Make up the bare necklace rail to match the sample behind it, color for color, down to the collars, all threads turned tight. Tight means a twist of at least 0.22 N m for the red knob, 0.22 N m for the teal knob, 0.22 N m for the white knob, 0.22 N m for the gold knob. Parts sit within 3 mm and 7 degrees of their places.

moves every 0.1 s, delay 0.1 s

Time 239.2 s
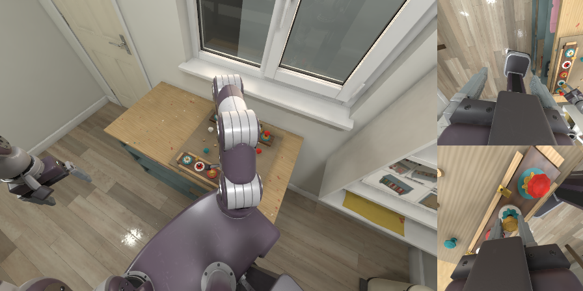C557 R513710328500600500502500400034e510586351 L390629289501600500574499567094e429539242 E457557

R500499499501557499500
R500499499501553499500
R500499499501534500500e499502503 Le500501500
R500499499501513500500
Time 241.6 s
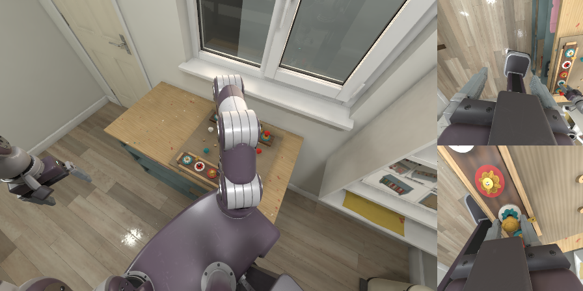C557 R513710328500600500556500583044e510586350 L391629289501600500574499567094e430539242 E457557

R501499499500443500500
R500499499500443500500e498501503 Le500501500
R500499499500442499500
R500500499500442500500
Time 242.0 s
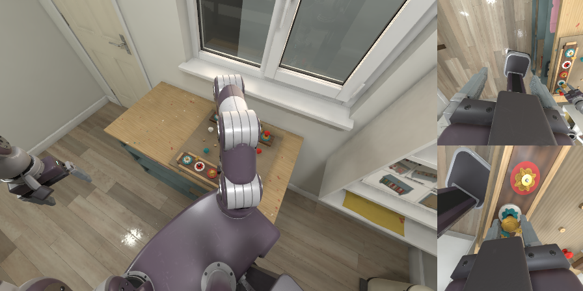C557 R513710329500600499476500597044e510586351 L391629289501600500574499567094e430539242 E457557

R500499499500443500500
R501499498500451500486
R501499498501489500500
R500500499501532500500
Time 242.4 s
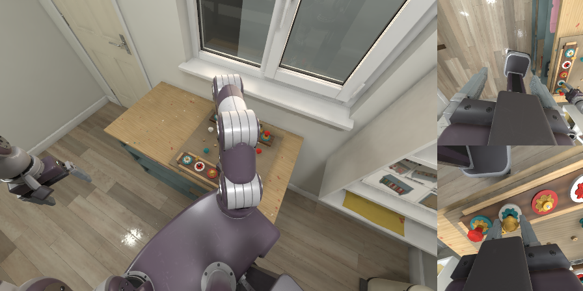C557 R513710328500600500418500557034e510586351 L391629289501600500574499567094e430539242 E457557

R500500499501553500500
R500499499501558501494
R500499499501558501500
R500500499501557500500
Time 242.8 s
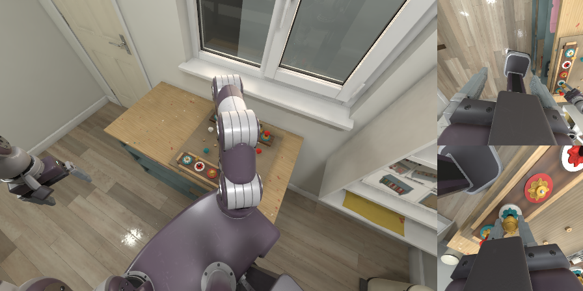C557 R513710328500600500478500597034e510586351 L391629288501600500574499567094e430539242 E457557

R500499499501558500500
R500499499501557500500
R500500499501557500500
R500499499501558500500e500502503 Le500501500
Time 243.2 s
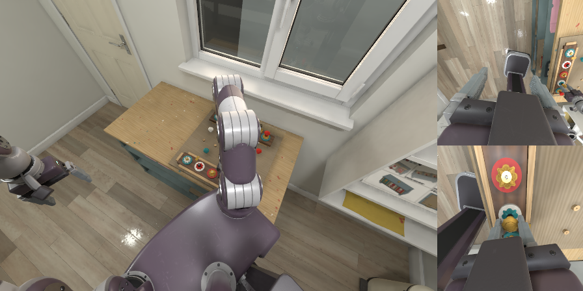C557 R513710328500600500557500582034e510586350 L390629289501600500574499567094e429539242 E457557

R500499499501558500500
R500499499501558500500
R500499499501557500500
R500499499500557500500
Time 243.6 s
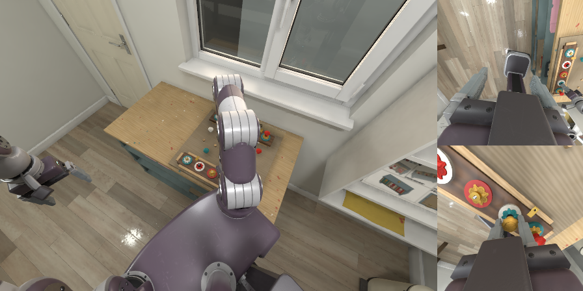C557 R513710328500600500599500512034e510587351 L390629288501600500574500567094e429539242 E457557

R500499499500558500500
R500499499500557500500
R500499499501558500500
R500499499501558500500
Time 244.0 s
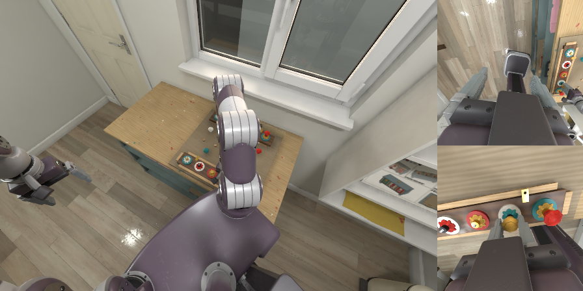C557 R513710328500600500575500434034e510586351 L390629289501600500574499567094e429539242 E457557

R500499499501557500500
R500499499501558500500
R500499499501558500500
R500499499501556500500
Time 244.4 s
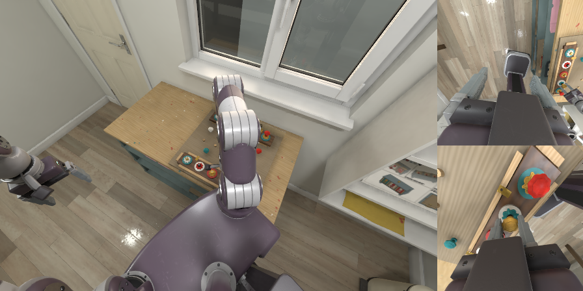C557 R513710328500600500502500400034e510586350 L390629289501600500574499567094e429539242 E457557

R500499499501557500500e500502503 Le500501500
R500499499501554500500
R500499499501535500500
hold
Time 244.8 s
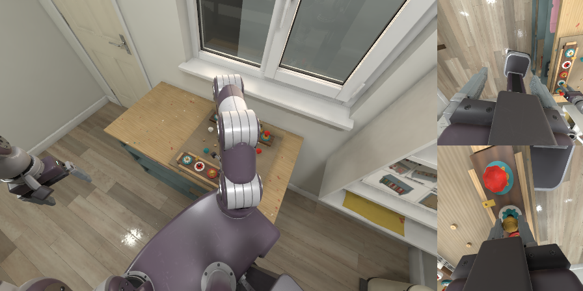C557 R513710328500600499431499427034e510587351 L390629288501600500574499567094e429539242 E457557

hold
hold
R500499499501477500510
R500499499500454500509
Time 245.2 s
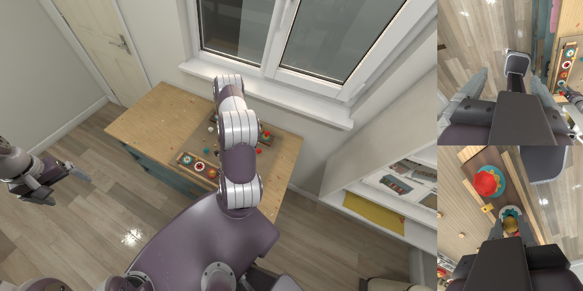C557 R513710328500600500430499429034e510587351 L391629289501600500574499567094e430539242 E457557

R500499499500443499500
R500499500500443499500
R500499499500443500500
R500500499500442500500
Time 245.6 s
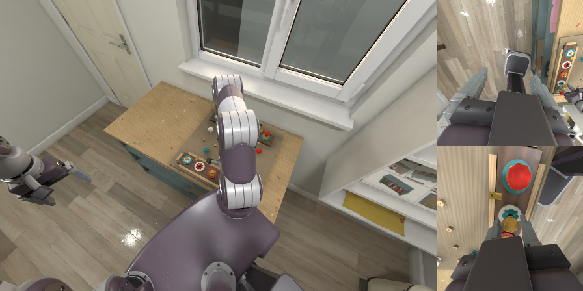C557 R513710329501600500503500400043e510586351 L391629289501600500574499567094e430539242 E457557

R501500499500442500500
R501499499500442500500
R500499499499442500500
R500499499499442500500
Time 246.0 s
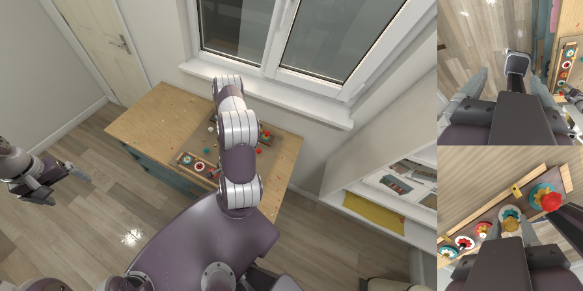C557 R513710329500600500576500435043e510587351 L391629289501600500574499567094e430539242 E457557

R500499499500442500500
R501499499500443500500
R501499499500443500500
R500499499500442500500
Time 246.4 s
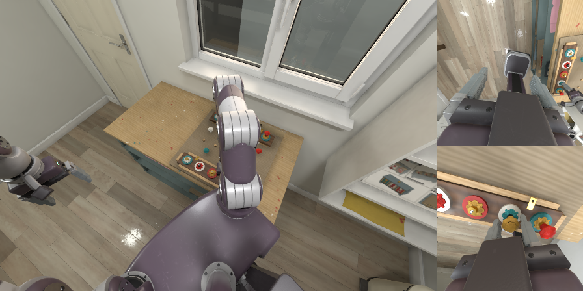C557 R513710329500600500599500514043e510586351 L391629289501600500574499567094e430539242 E457557

R500500499500443499500
R500500499500444499500
R500499498500443500500
R500499499500442500500
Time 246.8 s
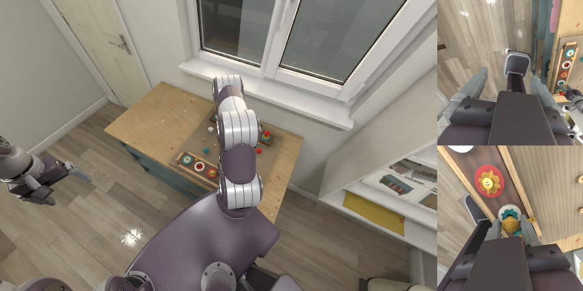C557 R513710329500600500557500582043e510587351 L391629289501600500574499567094e430539242 E457557

R501499499500442500500
R501499499500443499500
R500499499500443499500e498501503 Le500501500
R500499499500443500500
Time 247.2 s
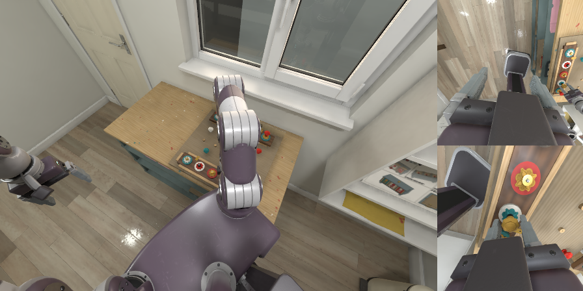C557 R513710328500600500476500597043e510586351 L391629289501600500574499567094e430539242 E457557

R500500499500442500500
R501500499500451500486
R501499499500489500500
R500499499500532500500
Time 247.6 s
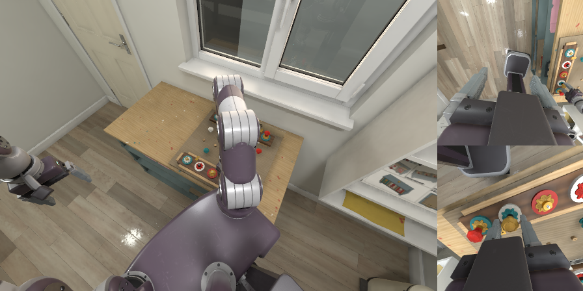C557 R513710328500600500418500557034e510587351 L391629289501600500574499567094e430539242 E457557

R500499499501553500500
R500499499501558500500
R500499499500557500494
R500499499500557500500
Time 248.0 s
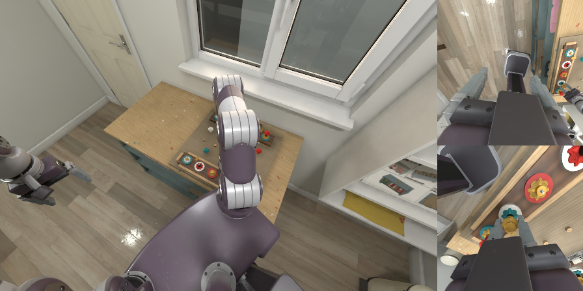C557 R513710328500600500478500598034e510587351 L391629289501600500574499567094e430539242 E457557

R500499499500557500500
R500499499501557500500
R500499499501558500500
R500499499501557500500e500501503 Le500501500
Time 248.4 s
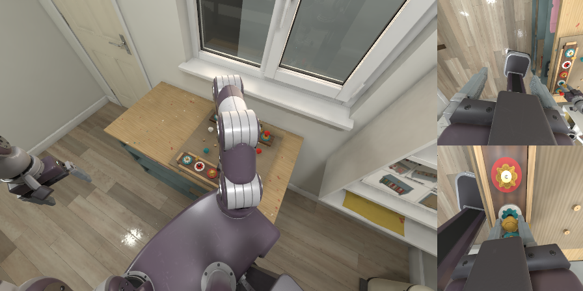C557 R513710328500600500558500582034e510587351 L391629289501600500574499567094e430539242 E457557

R500499499501557500500
R500499499501557500500
R500499499501557500500
R500499499501557500500
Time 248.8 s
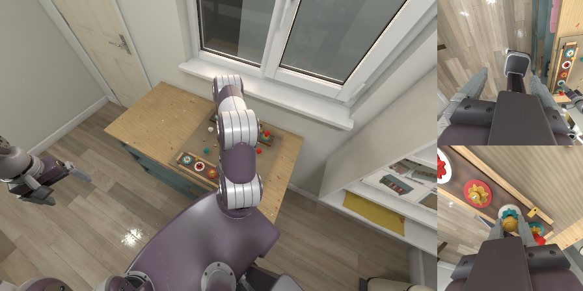C557 R513710328500600500599500513034e510587351 L390629289501600500574499567094e430539242 E457557

R500499499500558500500
R500499499500557500500
R500499499501557500500
R500499499501558500500
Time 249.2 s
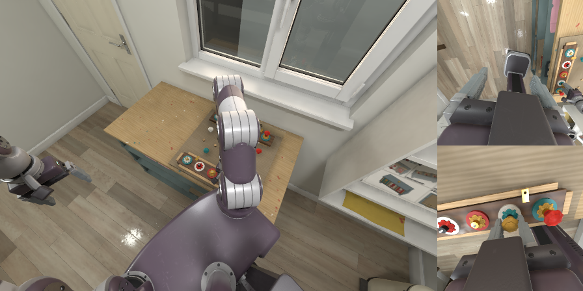C557 R513710328500600500575500434034e510587351 L391629289501600500574499567094e429539242 E457557

R500499499501557500500
R500499499501557500500
R500499499501557500500
R500499499501557500500e501501503 Le500501500
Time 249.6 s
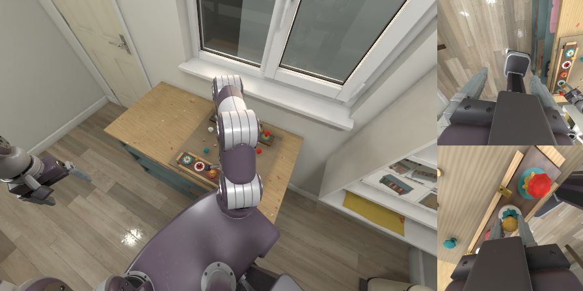C557 R513710328500600500512500401034e509587351 L391629289501600500574499567094e430539242 E457557

R500499499501557500500
R500499499501554500500
R500499499501535500500
hold
